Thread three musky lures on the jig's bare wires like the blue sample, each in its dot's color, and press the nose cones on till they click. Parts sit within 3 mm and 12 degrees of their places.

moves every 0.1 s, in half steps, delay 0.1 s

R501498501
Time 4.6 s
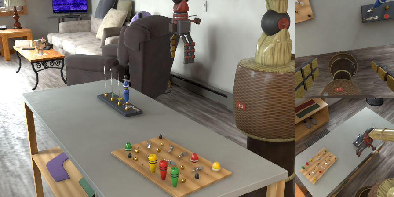C518 R533588657500600500461500592132e611453680

B503501500
B509504500
B518508500
B526512500
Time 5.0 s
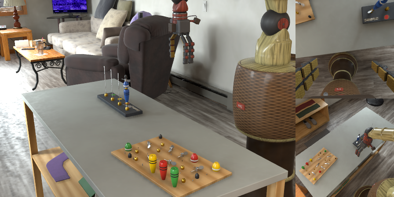C518 R531588655500600500461500592132e609453678

B531515499
B535516499
B536516500
B533515500
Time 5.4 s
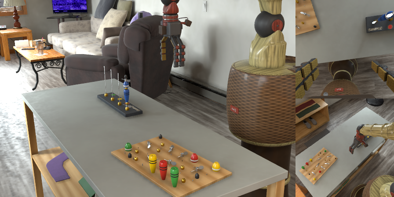C518 R520588643500600500461500592132e599453668

R506494506 B528513500
B522510500
B513506500
hold
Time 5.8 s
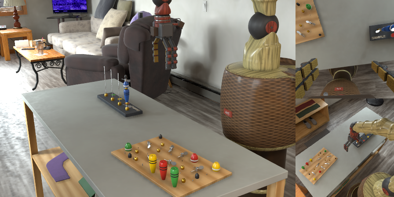C518 R512588634500600500461500592132e591453658

hold
hold
hold
hold
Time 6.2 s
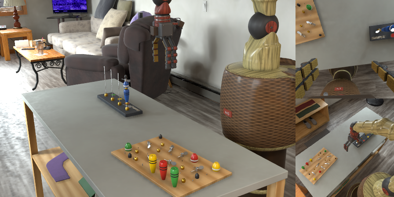C518 R513588635500600500461500592132e590453658

R496510484500514500460
R493520470500528500460
R491526463500534500460
R490526459500536500500
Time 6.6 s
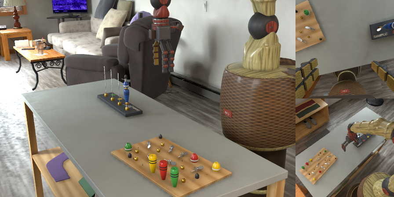C518 R511591630500600500474500597132e587454656

R490528459499538501500
R490528459499538501460
R490528462499536501460
R488526460499536501460
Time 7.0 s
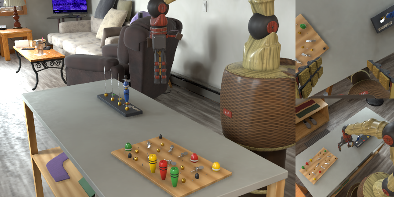C518 R508598621500600501503499600111e581458650

R490528462497536500460
R490528462499536501460
R490528462499538501460
R490526459499538501460
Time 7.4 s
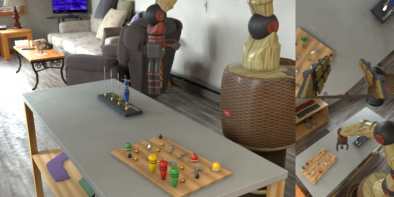C518 R505605612500600501530499595074e575462644

R490528462499536501460
R488528460499536501463
R490530462497538500500
R490528462497538500500
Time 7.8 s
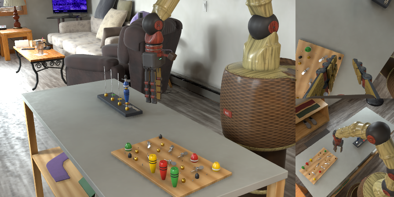C518 R503611602500600501556500583038e569468638

R490528462500536500500
R490528462500536500500
R490530462499538501500
R490530462499538501500
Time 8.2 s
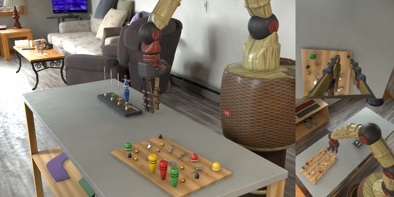C518 R500618593501600501577499564024e564474632

R491530463499538501500
R490530462499538501500
R490530465499536501500
R490530465499536501500
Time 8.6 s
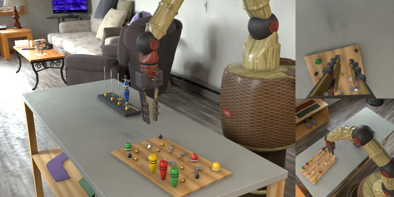C518 R498626585500600501592499539024e559481625

R490532465499536501500
R491534469499534501500
R496528479499522501500
R497520489
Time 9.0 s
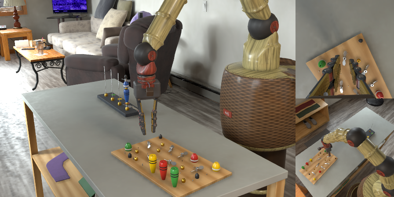C518 R495633577500600501599500515024e555488619

R500508497499502501500
hold
hold
hold
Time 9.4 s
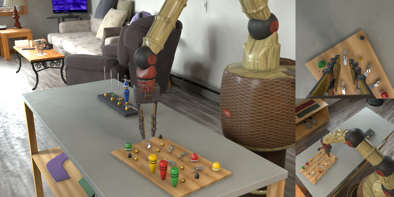C518 R495636576500600500599500512024e554490618

hold
hold
hold
R501494504
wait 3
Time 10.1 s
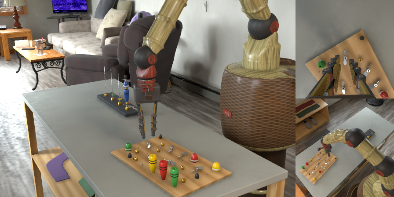C518 R495635576500600500599500513024e554490618

R503510503500498500500
R506524506
R506534506500496500500
R503532503
